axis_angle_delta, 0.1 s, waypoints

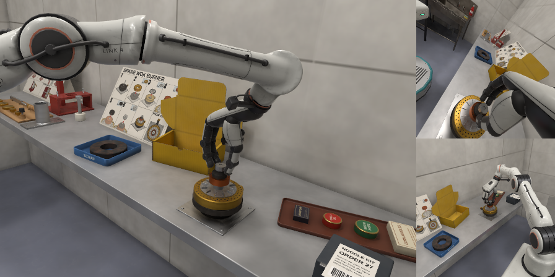R 621 -381 945, 0 -1 -100, 34 94 -1, 37, tips 21 38 176, 34 96 178, 9 96 178, -14 57 93, -31 56 85. Camera -5 -717 1285, 80 49 -36, 54 -84 7

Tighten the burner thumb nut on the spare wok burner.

position: -0.1 0.0 0.0; rotation: -0.06 0.53 -0.85 0.3; gripper: 3.1; thumb: 0.0 0.3 0.0; index: 0.0 -0.5 0.0; middle: 0.0 -0.5 0.0; ring: 0.0 0.0 -0.1; little: 0.0 0.0 0.0
